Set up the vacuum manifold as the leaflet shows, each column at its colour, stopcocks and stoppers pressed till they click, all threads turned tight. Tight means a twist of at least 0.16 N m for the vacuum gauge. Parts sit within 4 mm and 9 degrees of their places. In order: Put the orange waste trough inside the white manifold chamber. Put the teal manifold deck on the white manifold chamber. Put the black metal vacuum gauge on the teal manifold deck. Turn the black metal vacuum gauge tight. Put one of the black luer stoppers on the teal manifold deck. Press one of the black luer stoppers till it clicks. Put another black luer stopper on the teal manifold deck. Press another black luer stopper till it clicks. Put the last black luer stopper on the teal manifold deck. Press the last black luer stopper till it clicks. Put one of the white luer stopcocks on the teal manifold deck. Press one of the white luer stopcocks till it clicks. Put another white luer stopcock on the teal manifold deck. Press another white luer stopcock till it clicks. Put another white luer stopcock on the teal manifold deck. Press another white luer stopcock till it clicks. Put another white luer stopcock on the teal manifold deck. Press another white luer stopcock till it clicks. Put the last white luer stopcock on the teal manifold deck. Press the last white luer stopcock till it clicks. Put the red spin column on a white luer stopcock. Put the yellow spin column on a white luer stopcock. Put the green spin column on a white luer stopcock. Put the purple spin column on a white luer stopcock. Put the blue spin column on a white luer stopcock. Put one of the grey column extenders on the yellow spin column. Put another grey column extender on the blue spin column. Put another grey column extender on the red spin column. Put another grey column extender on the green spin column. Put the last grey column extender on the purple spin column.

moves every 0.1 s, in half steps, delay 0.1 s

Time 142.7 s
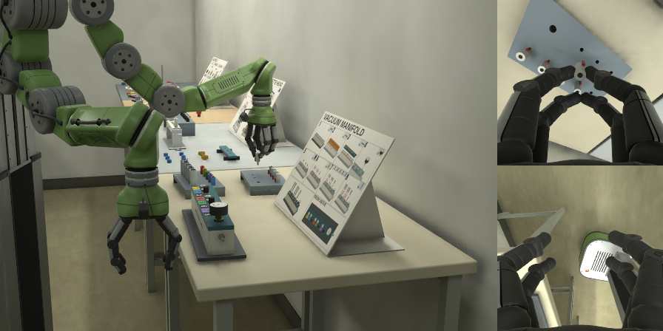C514 R454617523500600500402500479068t518458646i518542646m482542646r482458647e401554578 L510611733501600500429500570008t518512647i518487647m482495644r482508644e438567708

L457488397
L460488398
L460486398498500501500
L462486397
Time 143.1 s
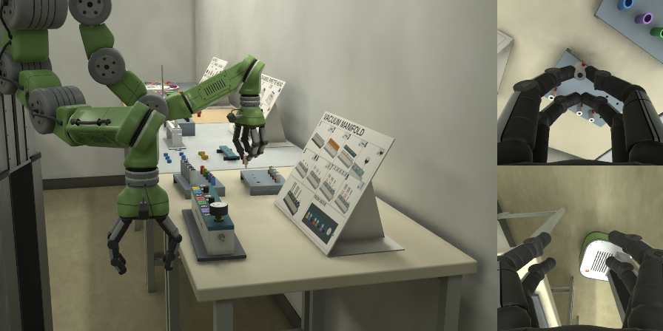C514 R454617523500600500402500479068t518458646i518542646m482542646r482458647e401554578 L501608711500600501428500569008t518512647i518487647m482495644r482508644e429572698

L465488395
L467488394
L468486396498498501500
L471486396
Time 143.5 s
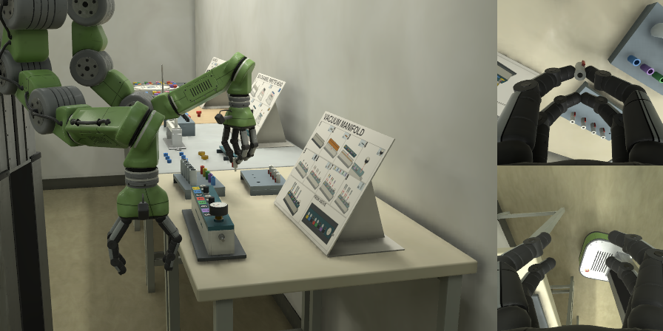C514 R454617523500600500402500479068t518458646i518542646m482542646r482458647e401554578 L494605688501600501428500569008t518512647i518487647m482495644r482508644e422570690

L474486394
L477486395
L479486394
L481486395
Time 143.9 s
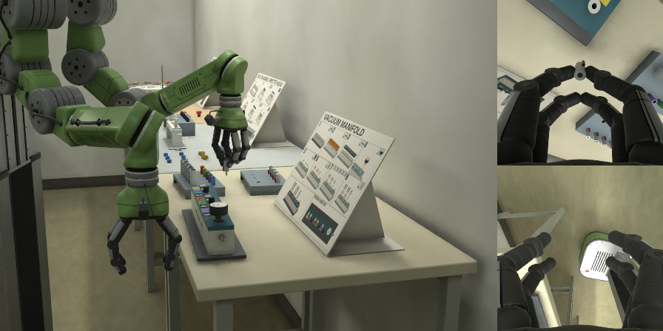C514 R454617523500600500402500479068t518458646i518542646m482542646r482458647e401554578 L489602665500600501427500569008t518512647i518487647m482495644r482508644e419567684

L483484394498498501500
L486484394
L488486393
L490486394
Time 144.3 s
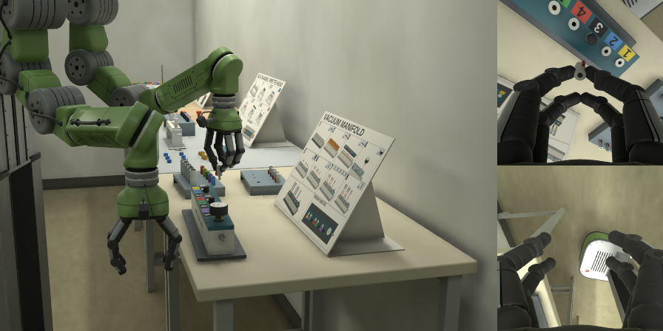C514 R454617522500600500402500479068t518458646i518542646m482542646r482458647e401554578 L485599642500600501427499568008t518512647i518487647m482495644r482508644e422564676

L491486396
L493490399
L497502413
L498520438
